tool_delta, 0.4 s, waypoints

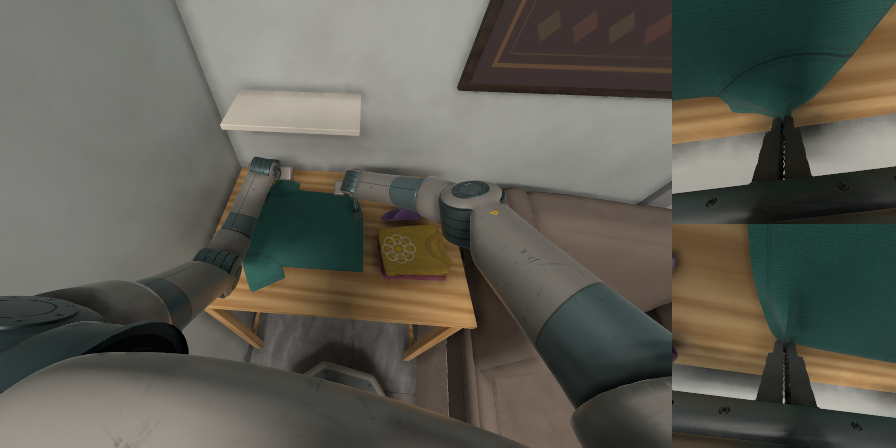R 66 736 664, 5 81 59, -100 0 8, 4. L -207 731 760, 5 73 68, -100 0 8, 3. Base. Head 14 54. Camera 762, 0 82 58, 100 0 0

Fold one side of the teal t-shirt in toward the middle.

R495500477500502500499 L485500454500502500499 B500500500 E501500
